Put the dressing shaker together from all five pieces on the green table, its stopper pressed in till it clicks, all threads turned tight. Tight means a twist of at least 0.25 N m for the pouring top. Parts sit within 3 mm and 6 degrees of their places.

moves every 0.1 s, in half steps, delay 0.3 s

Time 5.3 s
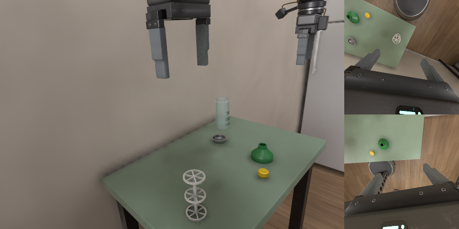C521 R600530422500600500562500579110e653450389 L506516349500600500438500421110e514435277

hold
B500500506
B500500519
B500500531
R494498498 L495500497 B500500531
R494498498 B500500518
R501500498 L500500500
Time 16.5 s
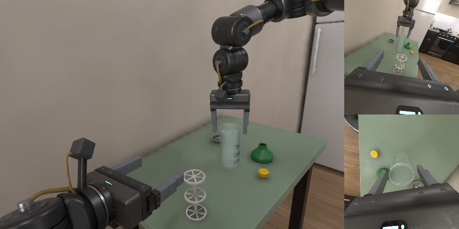C521 R539574404500600500404500528080e590481424 L490560340557517580581500442092e443514230

R418504381500464500497e373490442
R423510382500450500495e378502435
R424512383500444500500e382502426
R428514391500448500500e393504422
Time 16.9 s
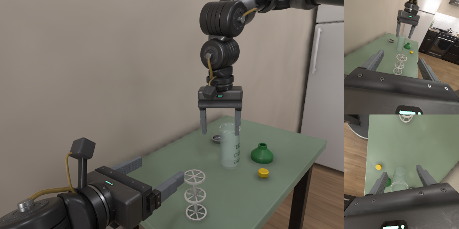C521 R525570384500600500402500520074e568477415 L490560340557517580581500442092e443514230

R444518417499462502500
R463520444499478502500
R484516475
hold
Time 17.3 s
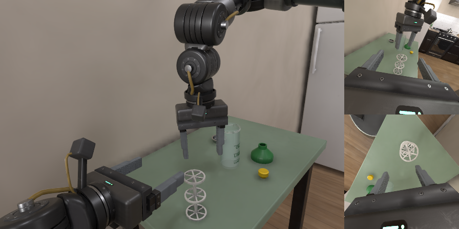C521 R511572362500600501401501484072e547478401 L490560340557517580581500442092e443514230

hold
R502498501500500500500
hold
R500506500
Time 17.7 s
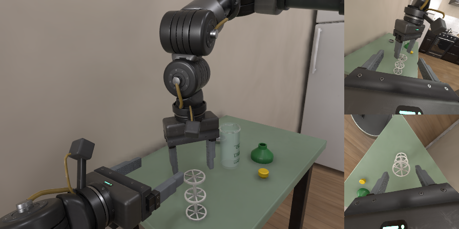C521 R507575357500600500402500479072e544480398 L490560340557517580581500442092e443514230

R502518501
R502528501
R502528501
R500520500500500500460
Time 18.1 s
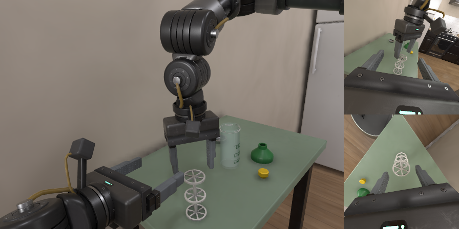C521 R507576357500600500402500479072e543481398 L490560340557517580581500442092e443514230

R500508500500500500460
R500502500500500500460
R502500501500500500460
R502500501500500500460
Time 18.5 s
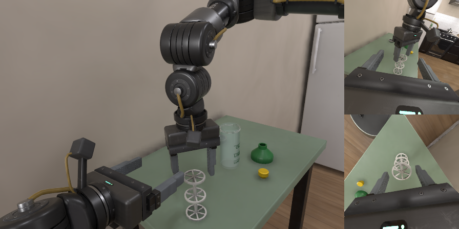C521 R508580357500600500402500479072e543484398 L490560340557517580581500442092e443514230

R500500500500500500490
R500486500500500500490
R502464504500498500490
R510430516500490500500
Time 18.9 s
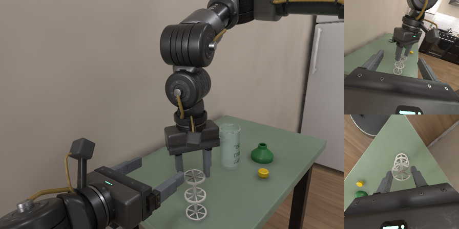C521 R508580357500600500402500479051e543484399 L490560340557517580581500442092e443514230

R521402532500480500500
R536390552500470500500e572414532
R549390570500464500500e593406534
R559402586498460499500e607408532
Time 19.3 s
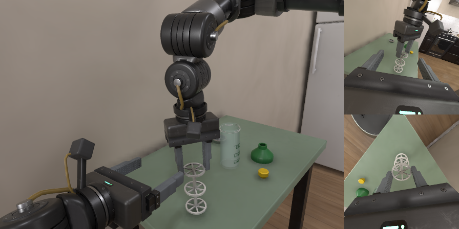C521 R509571359500600500403500474051e548475401 L490560340557517580581500442092e443514230

R565414595500458497500e615430536
R568428603501456498500e619452537
R572440609501458498500e619472537
R573454610500464500500e614482530
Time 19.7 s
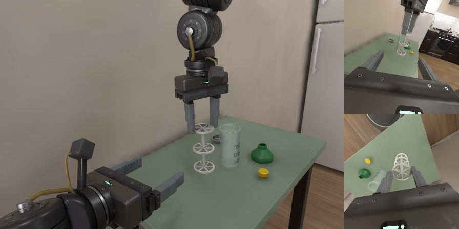C521 R518551373500600500413500451051e568458408 L490560340557517580581500442092e443514230

R575470611501472498500e609482521
R563494594501480498500e583494515
R544516566e550510514
R521524535
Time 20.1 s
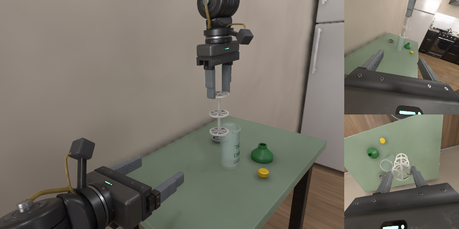C521 R532540394499600500429499430051e592454414 L490560340557517580581500442092e443514230

R507516513
hold
hold
hold
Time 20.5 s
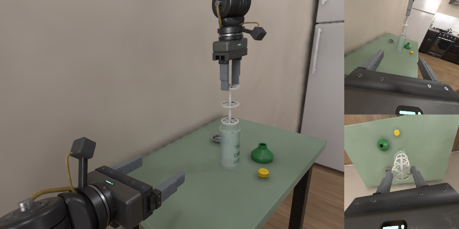C521 R540542406500600500433500425051e598456416 L490560340557517580581500442092e443514230

R502506501
R502518501
R500542500
R500562500
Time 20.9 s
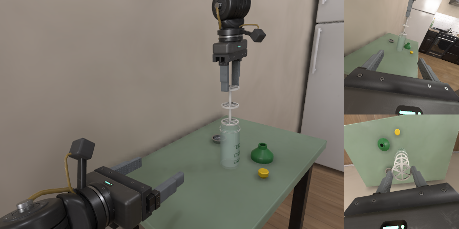C521 R540542406500600500433500426051e598456416 L490560340557517580581500442092e443514230

R500580500
R500588500
R500588500
R500582500e483560517
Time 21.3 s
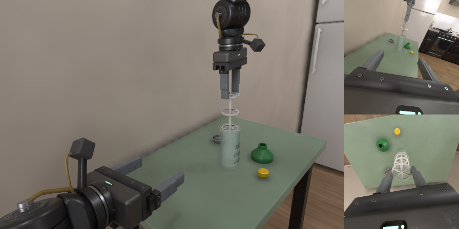C521 R540551406501600500433501426051e596463419 L490560340557517580581500442092e443514230

R500560500e492548514
R500538500500500500513
R500516500
hold
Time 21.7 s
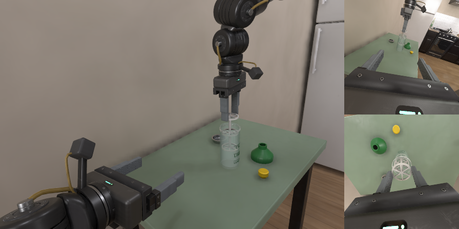C521 R540568406501600500433501426051e592473422 L490560340557517580581500442092e443514230

hold
hold
R500500500
hold
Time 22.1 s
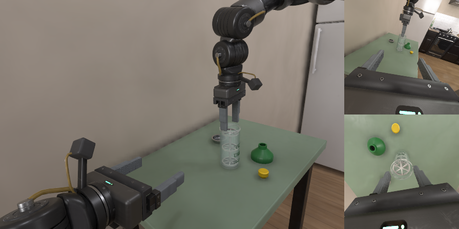C521 R540572406501600500433501426064e592475423 L490560340557517580581500442092e443514230

hold
R501490518
R500482541500500500505
R499480578
R499490607500498500512
R500510625500490500500e511526509
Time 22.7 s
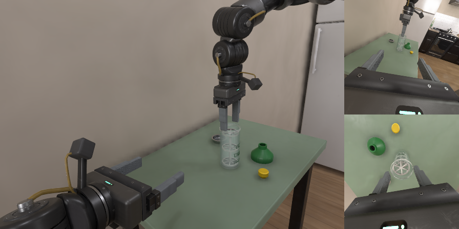C521 R540571408501600500433501425064e593474423 L490560340557517580581500442092e443514230

R500534625502476501506e495540509
R500564612502454501500e484560510
R499588594502436501500e475572508
R499606566502430501500e472582506
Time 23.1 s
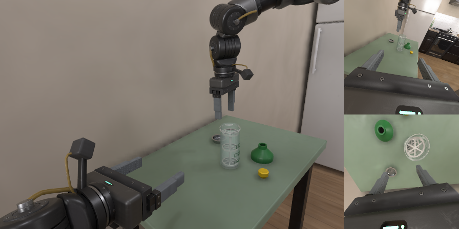C521 R540570429500600499437500423082e596478424 L490560340557517580581500442092e443514230

R499610543502434501500e475584503
R499592520503454500500e479566501
R499566507502474501500e486540499
R500534500502490501500
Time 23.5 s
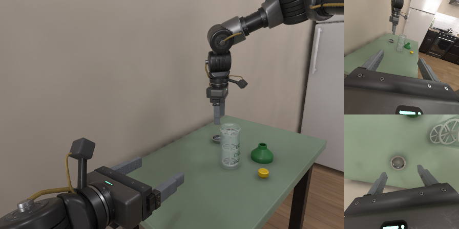C521 R540588446500600499473499404082e590493425 L490560340557517580581500442092e443514230

hold
hold
hold
hold
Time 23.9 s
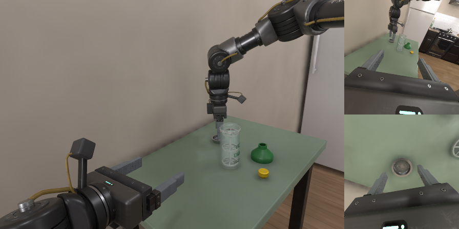C521 R540599448500600500489500401082e588499425 L490560340557517580581500442092e443514230

R498514499
R498526499
R498530499
R500526500500500500460
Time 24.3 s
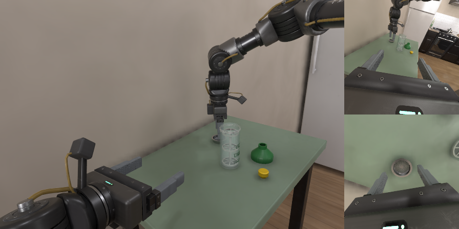C521 R540599448500600500489500401082e588499425 L490560340557517580581500442092e443514230

R500516500500500500460
R501506498500500500460
hold
R500498500500500500460
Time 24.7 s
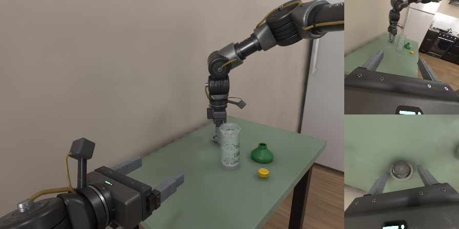C521 R540605448500600500489500401082e587502425 L490560340557517580581500442092e443514230

R500500500500500500490
R500496500500500500490
R501474498500498500490
R499442494500492500500
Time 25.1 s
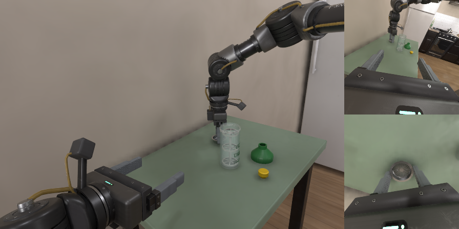C521 R540605448500600500489500401060e586502425 L490560340557517580581500442092e443514230

R501404483500480500500
R501378467500468500500
R501370444500458500500
R502376424498452499500
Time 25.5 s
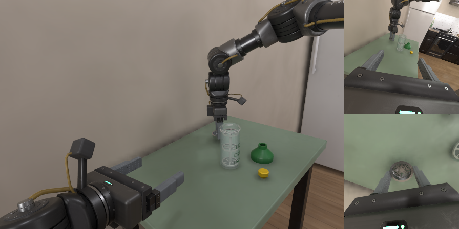C521 R540595447500600500495500400060e590496425 L490560340557517580581500442092e443514230

R502392402498448499500
R502412386498450499500e517440491
R503444372500456497500e502454491
R503472369498464499500e486470492
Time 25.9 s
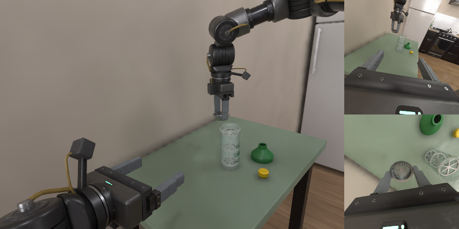C521 R540571433499600500527501404060e597481425 L490560340557517580581500442092e443514230

R502508399498478499500
R500528439
R501528473
R500514490
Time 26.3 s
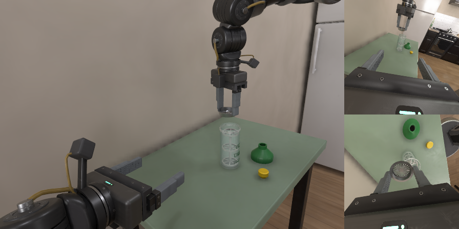C521 R540563410499600501549501413060e596475423 L490560340557517580581500442092e443514230

hold
hold
hold
hold
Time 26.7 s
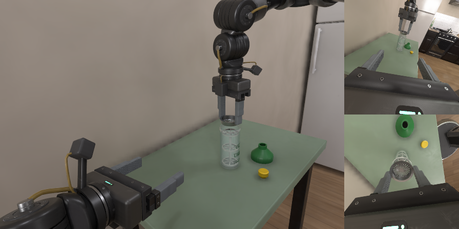C521 R540567406500600500550500413060e594477424 L490560340557517580581500442092e443514230

R499506502
R499514502
R500522500
R500524500500500500514
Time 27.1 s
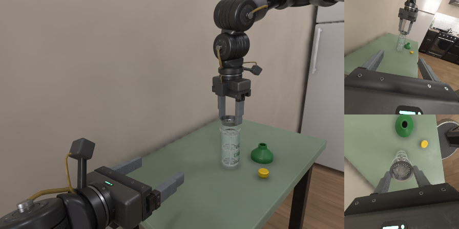C521 R540568406500600500550500413060e594477424 L490560340557517580581500442092e443514230

R500518500
hold
hold
hold
